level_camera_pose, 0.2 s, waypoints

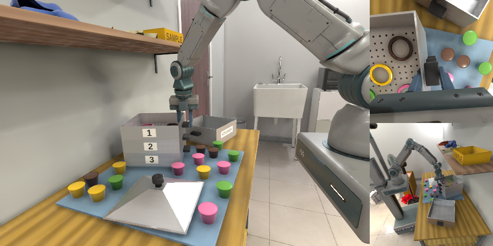R -7 230 810, 2 99 16, 99 0 -11, 33. Camera 382, -1 27 96, 100 4 0
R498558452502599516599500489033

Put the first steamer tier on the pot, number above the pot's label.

R503550458502599517599499490000
